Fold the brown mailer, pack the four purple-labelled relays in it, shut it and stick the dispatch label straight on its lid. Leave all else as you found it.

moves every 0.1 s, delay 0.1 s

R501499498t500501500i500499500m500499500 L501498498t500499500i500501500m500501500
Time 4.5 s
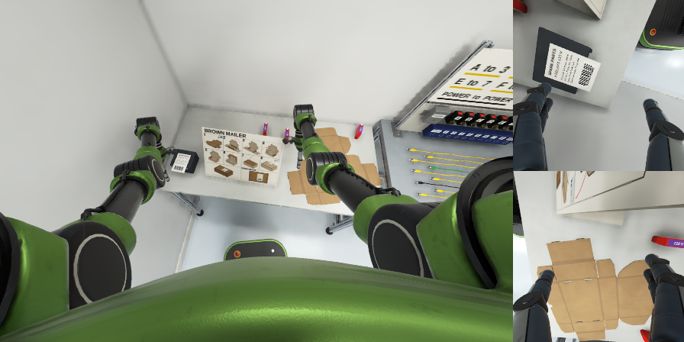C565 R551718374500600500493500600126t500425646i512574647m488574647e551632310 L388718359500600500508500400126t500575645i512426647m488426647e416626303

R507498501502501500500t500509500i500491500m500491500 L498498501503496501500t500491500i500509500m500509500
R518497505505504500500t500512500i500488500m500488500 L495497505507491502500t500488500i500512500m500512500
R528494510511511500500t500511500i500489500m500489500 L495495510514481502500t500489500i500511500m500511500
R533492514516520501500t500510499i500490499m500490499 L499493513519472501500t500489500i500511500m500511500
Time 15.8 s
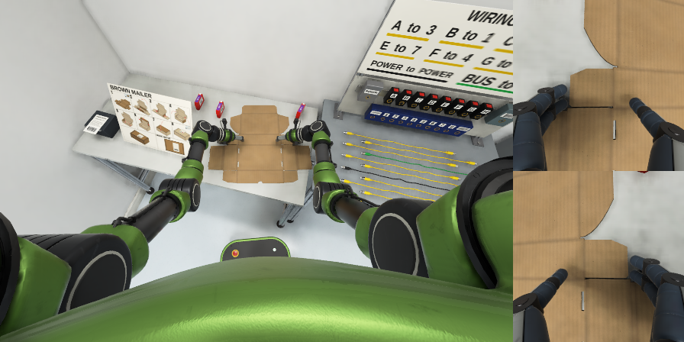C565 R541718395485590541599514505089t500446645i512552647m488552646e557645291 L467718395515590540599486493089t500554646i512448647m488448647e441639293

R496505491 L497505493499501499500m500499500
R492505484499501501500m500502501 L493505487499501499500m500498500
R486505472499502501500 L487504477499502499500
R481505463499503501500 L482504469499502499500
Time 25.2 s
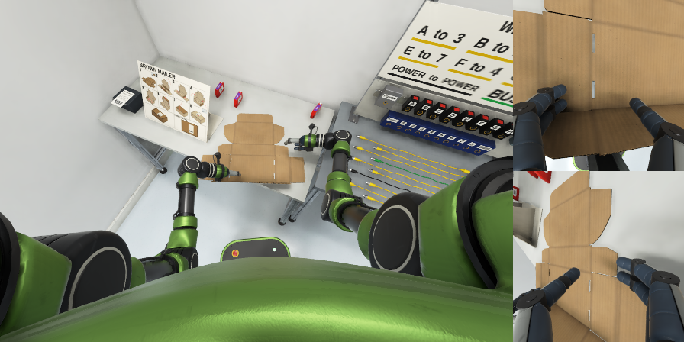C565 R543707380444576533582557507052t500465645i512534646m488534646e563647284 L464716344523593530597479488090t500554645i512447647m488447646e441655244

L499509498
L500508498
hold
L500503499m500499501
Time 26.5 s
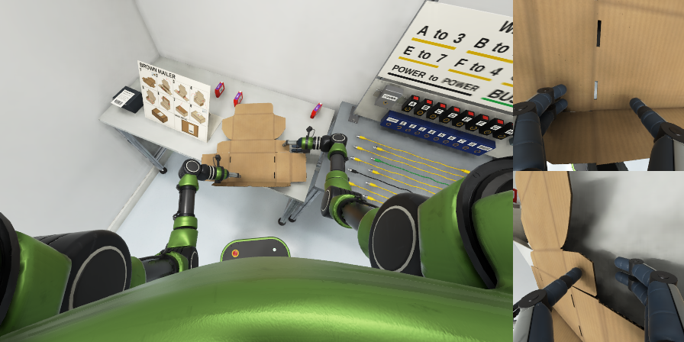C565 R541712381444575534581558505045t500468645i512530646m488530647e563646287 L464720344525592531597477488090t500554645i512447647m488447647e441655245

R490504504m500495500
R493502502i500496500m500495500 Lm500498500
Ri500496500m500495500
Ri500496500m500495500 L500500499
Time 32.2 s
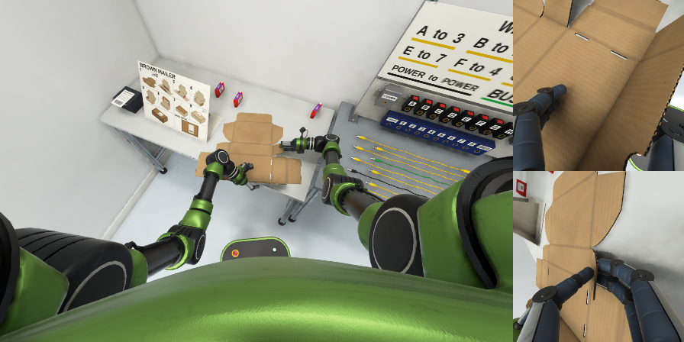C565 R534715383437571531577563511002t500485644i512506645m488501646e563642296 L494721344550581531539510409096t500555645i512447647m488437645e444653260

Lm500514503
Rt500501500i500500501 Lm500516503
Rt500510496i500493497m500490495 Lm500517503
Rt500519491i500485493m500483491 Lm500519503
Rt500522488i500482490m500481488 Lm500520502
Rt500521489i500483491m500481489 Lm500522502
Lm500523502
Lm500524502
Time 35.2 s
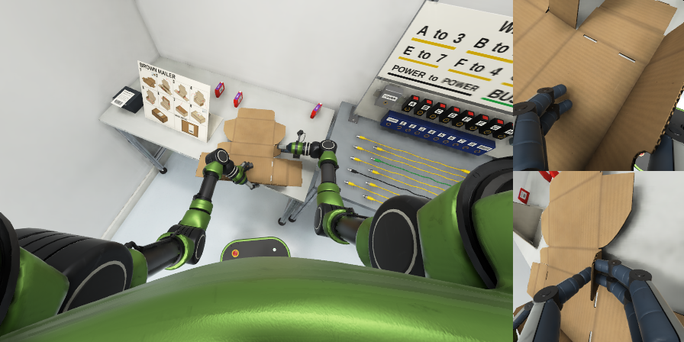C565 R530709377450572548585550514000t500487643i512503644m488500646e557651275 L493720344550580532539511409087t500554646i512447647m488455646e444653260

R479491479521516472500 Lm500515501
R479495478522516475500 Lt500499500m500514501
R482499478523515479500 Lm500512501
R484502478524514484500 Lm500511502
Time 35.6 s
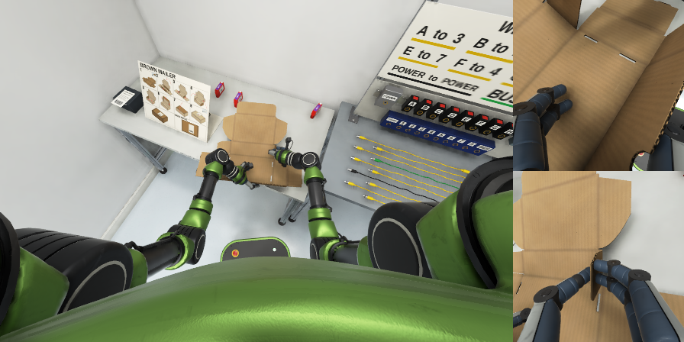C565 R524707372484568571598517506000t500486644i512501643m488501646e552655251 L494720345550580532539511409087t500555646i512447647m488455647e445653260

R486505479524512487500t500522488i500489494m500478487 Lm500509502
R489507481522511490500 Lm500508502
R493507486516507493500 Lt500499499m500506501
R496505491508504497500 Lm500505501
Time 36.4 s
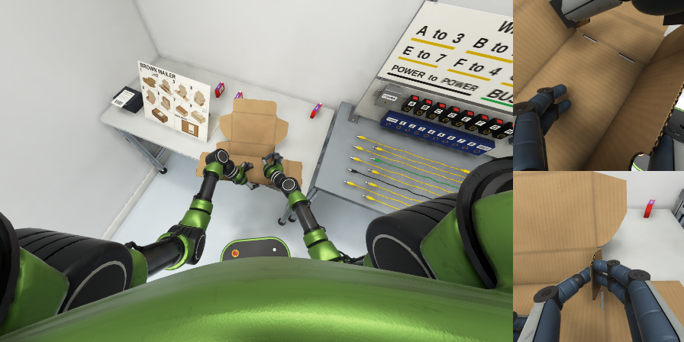C565 R520707366508543590600500491000t500486644i512501643m488501646e555654237 L494720344550580532540511409086t500553645i512447647m488453647e445653260

R500503495499501500500t500519490i500494496m500481489 L500509497494502498500m500500502
R502505490498503500500t500517492i500496498m500483490 L498508497492505498500t500501500m500499502
R502507486497504501500t500515493i500497498m500484491 L498506497490504497500m500498502
R500510484497503501500t500513494i500498499 L499506498489501497500m500498502
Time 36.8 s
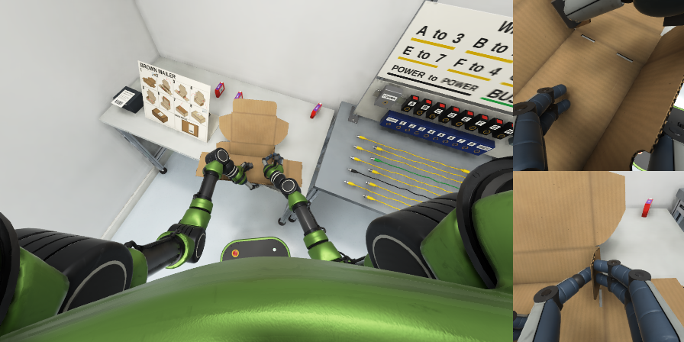C565 R520708364510544589599500489000t500487643i512502643m488502646e556654235 L493720344552581527536508407087t500554645i512447647m488452647e445653263

R499510485495501501500 L501506499489498497500m500497502
R498510487493500501500t500511495i500498500m500484491 L501506500489496497500m500496502
R498510489491500501500i500498500 L502506500489495497500m500495501
R498510490490500501500i500498500 L502506501489494498500m500495501
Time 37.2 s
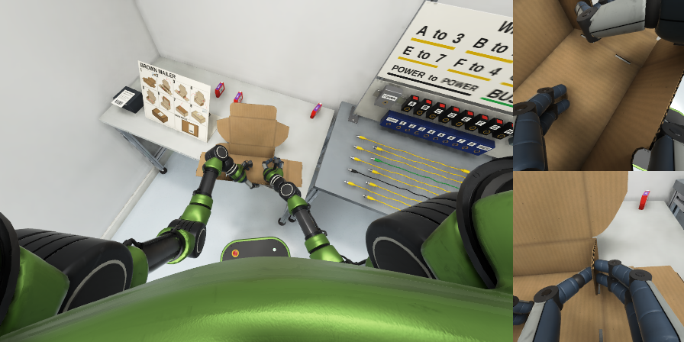C565 R520710360511548587599500487000t500487643i512503644m488502646e557653233 L494719344553582524539501408089t500555645i512447647m488451647e445652265

R499511491491500501500t500510496 L502506501489494498500t500499501m500494501
R499511492m500485492 L501507501490495498500m500494501
R499511492496500500500 L501507500491496498500m500493501
R499511493 L501508500492496498500t500497501
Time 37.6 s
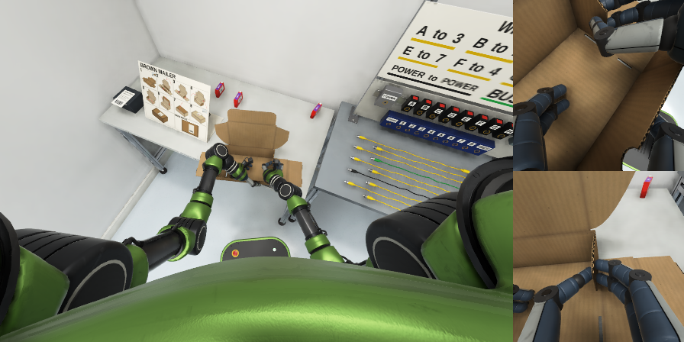C565 R520713358511555583599500487000t500487643i512503644m488502646e557653233 L494718345552583521544495410090t500556646i512447647m488450647e445652267

R499510494m500484491 L500508500493497498500t500497500m500492500
Lt500496500m500491500
hold
Lm500490500
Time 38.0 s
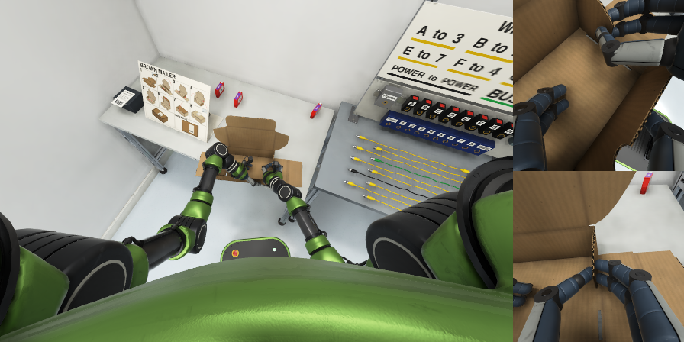C565 R520714357511556582599500487000t500487643i512503644m488502646e558653232 L495718345552583520546493411090t500555646i512447647m488450647e445651268

hold
Lt500497500m500489500
hold
L500508499495498498500m500488500
L500508499494498498500t500496500
R499505498502499500500 Lm500487500
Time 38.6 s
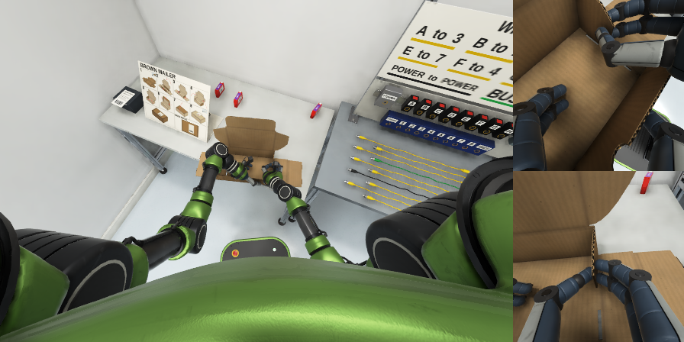C565 R520715357511556582599500487000t500487643i512503644m488502646e558653232 L495718345552583520546492412089t500554645i512447647m488449646e445651268

R499506498504500500500 L499508500
R499507497506500499500
R500506498507500499500 Lm500487500
R500507498 Lt500498501
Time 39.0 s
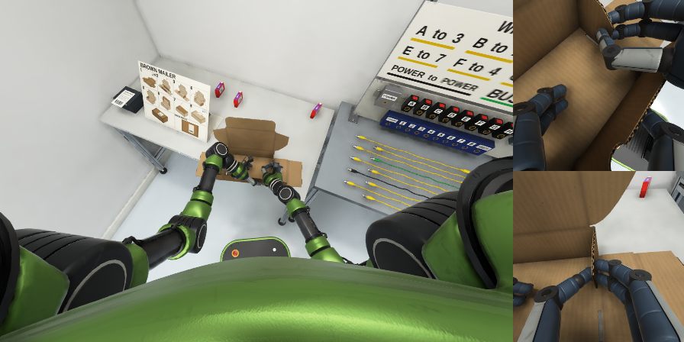C565 R519715357511551585599500487000t500487643i512503645m488502646e558653232 L495718345552584519547491412089t500554645i512447647m488448646e445651268

hold
R500507498502500499500i500494497m500488494
R499507498 Lm500487499
Lt500498500m500486499
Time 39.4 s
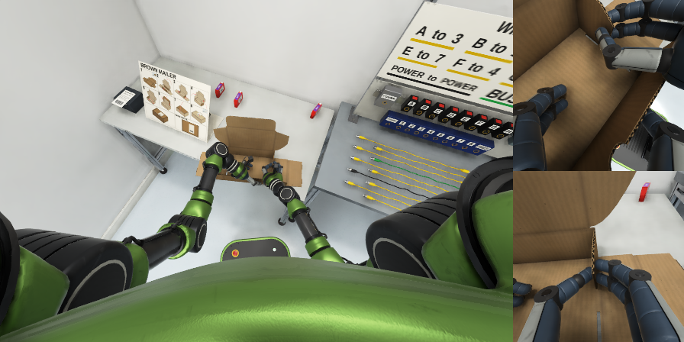C565 R520715357511550586599499488000t500487643i512503645m488502646e558653233 L495718346552583519547491412089t500554646i512447647m488448647e446651269

hold
L500501502500500500500
hold
Lt500499500
hold
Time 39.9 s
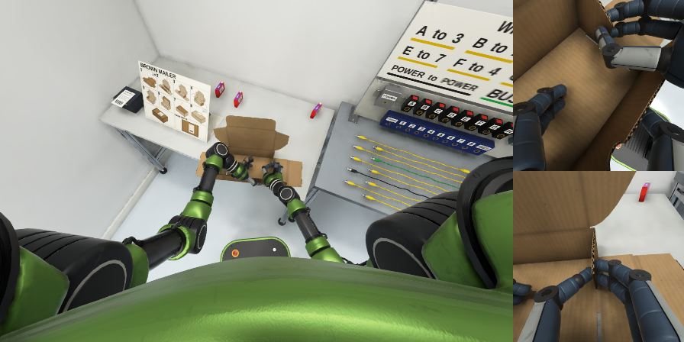C565 R520714357511549586599499488000t500487643i512503644m488502646e558653232 L495718345551584520546492412093t500553646i512447647m488440647e446651268

Lm500498499
Lm500501500
L500500500500500500500m500503500
Lm500505500
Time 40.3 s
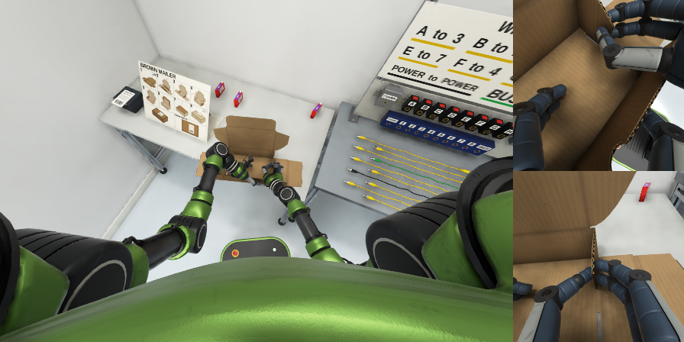C565 R520714357511550586599499488000t500487643i512503644m488502646e558653232 L495718345552583519546492412095t500554646i512447647m488437646e446651268

Lm500506500
L501500501m500507501
Rt500511495i500494497m500487494 Lt500502500i500497500m500502501
R499508497501501501500t500519491i500488494m500481490 Lt500512500i500489500m500493501
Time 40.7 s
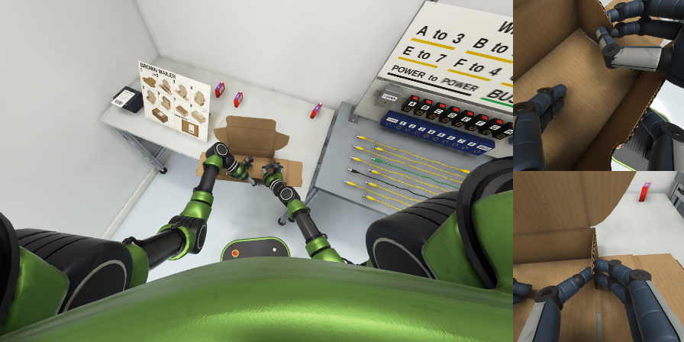C565 R520714357511550586599499488000t500487643i512503644m488502646e558653232 L495718345552583519546492412092t500554646i512447647m488443646e446651267

R499507497499501501500t500522488i500485492m500478488 Lt500523499i500481500m500481500
Rt500522488 Lt500518499i500486500
Rt500522488i500485492 L500501500t500511499i500489499m500483497
R498506498501500501500m500478487 Lt500502500m500493498
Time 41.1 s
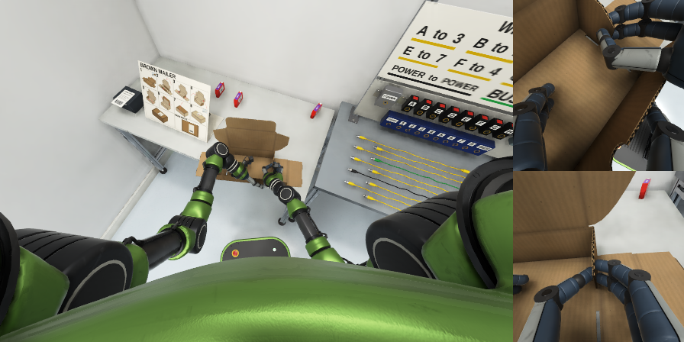C565 R520715356512552585599499487000t500488643i512502644m488501647e558653232 L495717345552583519546492412126t500574645i512429647m488426647e446651267

Lm500501500
Lm500505501
hold
hold
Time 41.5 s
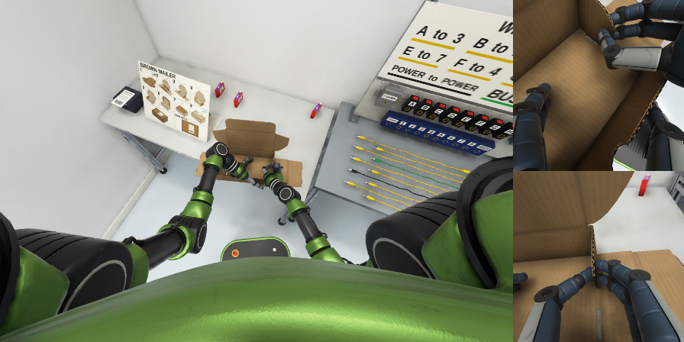C565 R520715356512553584599500486000t500488643i512502644m488502647e558653232 L495718345552583519546492412126t500575645i512426646m488425646e446651267

hold
hold
L500501501
hold
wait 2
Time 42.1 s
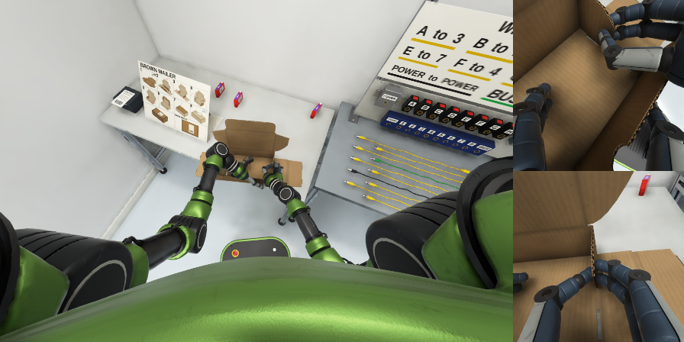C565 R520715356511553584599500486000t500488643i512502644m488502647e558653232 L495718345552583519546492412126t500575645i512426646m488426646e446651268

L494494498
L487485495
L477467493499499500500
L469455488498497501500
L464456474494488504500
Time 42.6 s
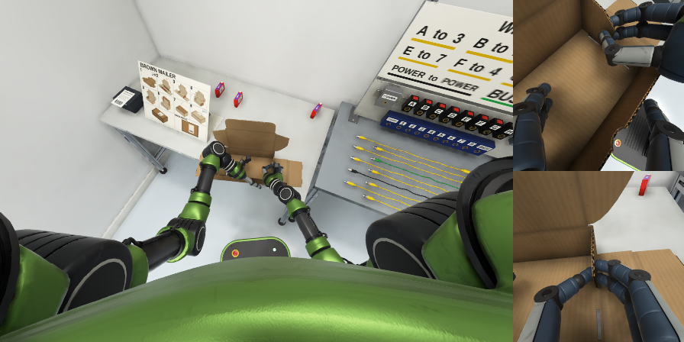C565 R520715356511553584599500486000t500488643i512502644m488502647e558653232 L491713344552583519546492412126t500575645i512426646m488426646e444652265

L463467459488477507500
L465481448483468509500
L466491446479462509500
L466498455478460508500
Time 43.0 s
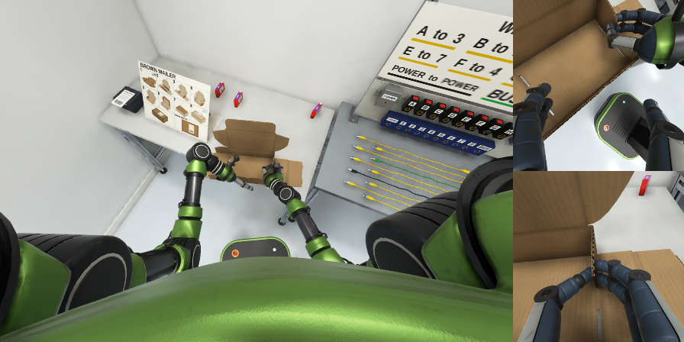C565 R520715356511553584599500487000t500488643i512502644m488502647e558653232 L479701333542589520565487425126t500575645i512426646m488426646e442655249

L466503468477459507500
L466507484476459505500m500501501
L467509496476459503500
L468509503476459502500
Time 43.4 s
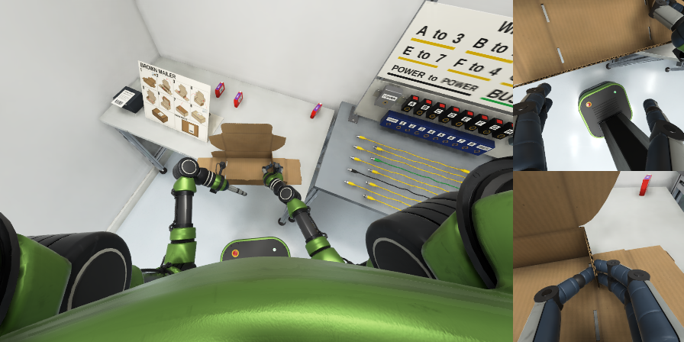C565 R520715356511553584599500487000t500488643i512501644m488503647e558653232 L467701321526596512592479468126t500575645i512426646m488425646e442655235

L470508505476459500500
L472506506477459499500
L474505507477459497500
L476505510478459496500
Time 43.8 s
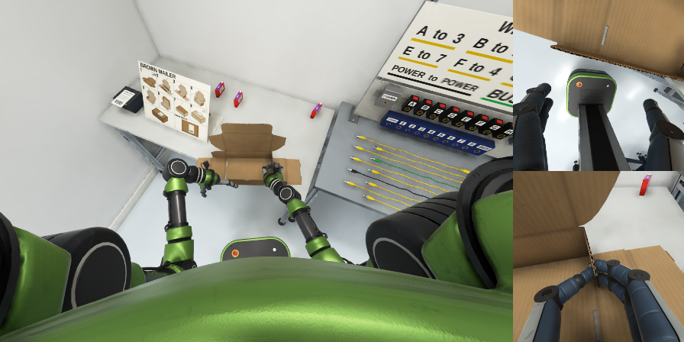C565 R520715356511553584599500487000t500488643i512501644m488503647e558653232 L456704322523597495595478521126t500575645i512426646m488426647e443655236

L478505516478459494500
L479506531479460492500
L479508547480461491500
L479510561482464490500
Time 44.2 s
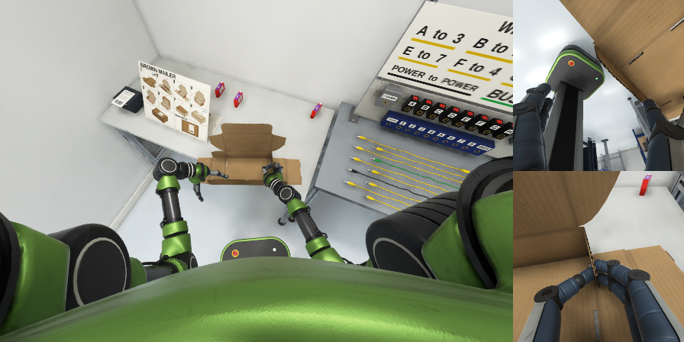C565 R520715356511553584599500487000t500488643i512501644m488503647e558653232 L448706327535592484572484567126t500575645i512426646m488426647e442655242

L480512568485467491500
L481514570487470491500
L484516567489474492500
L488520551492480494500
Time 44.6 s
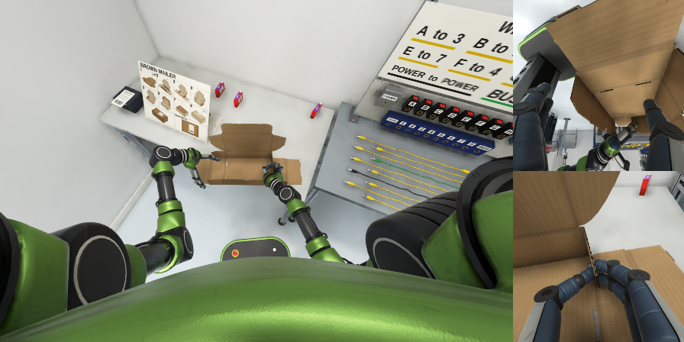C565 R520715356511554584599500487000t500488643i512501644m488503647e558653232 L442709348552583483538495592126t500575645i512426646m488426647e435653261

L493523533496487496500
L497518516
L499510506500497500500
hold
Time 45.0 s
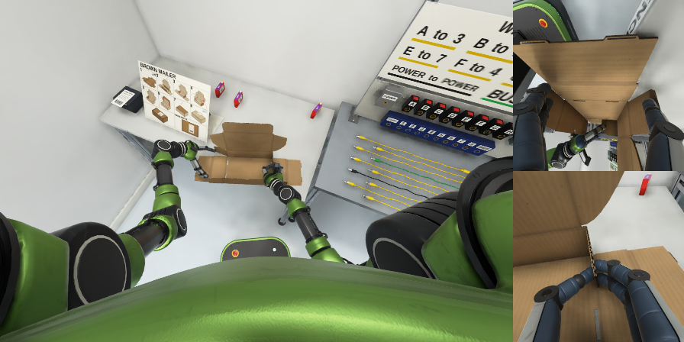C565 R520715356511554584599500487000t500488643i512501644m488502647e559653231 L439716362561578487521500598126t500574646i512426646m488426647e430648274

Lt500502500
Lt500502499
hold
hold
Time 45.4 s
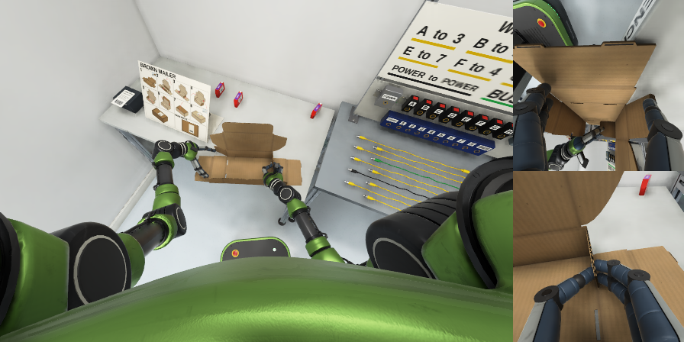C565 R520715356511554584599500487000t500488643i512501644m488502647e558653232 L439717363560579488520500598126t500575646i512426646m488426647e430648274

Lt500502499i500499500m500498499
Lt500509495i500491496m500491495
Lt500519489i500481490m500481489
Lt500525483i500476484m500476484
Lt500521485i500480486m500479486
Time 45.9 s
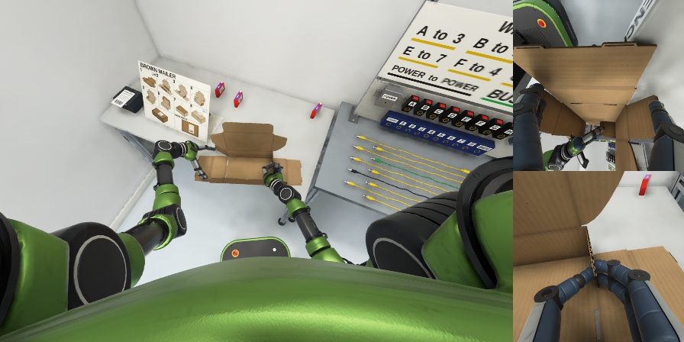C565 R520715356511554584599500487000t500488643i512501644m488502647e558653232 L439717362560579488520500598126t500586640i512414641m488414641e430648274

Li500488490
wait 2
Lt500501499
L500497498500499500500
R499503499505500499500 L499493493500498500500
